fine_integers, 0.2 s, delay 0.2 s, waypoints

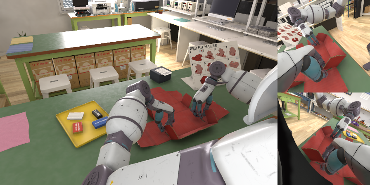R 606 -209 35, -17 1 -99, 2 100 1, 8, tips 21 43 152, 30 71 154, 6 73 155. L 616 30 35, -18 0 -98, 2 100 0, 8, tips 22 -43 153, 29 -72 154, 6 -71 155. Base. Camera 54 486 685, 75 -41 -53, -48 -88 -1
60556,-20879,3550,-229,-29723,-109,826,2123,4322,15245,2965,7108,15374,574,7268,15496,61637,2988,3546,-288,-29624,-17,793,2173,-4312,15272,2850,-7159,15364,568,-7129,15504,0,0,0

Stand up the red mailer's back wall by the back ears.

60554,-20873,3526,-249,-29748,-81,3775,2124,2893,15352,2964,8614,15492,573,8642,15460,61629,2984,3536,-290,-29628,-18,3892,2173,-2863,15317,2987,-8753,15464,574,-8640,15451,6,26,1
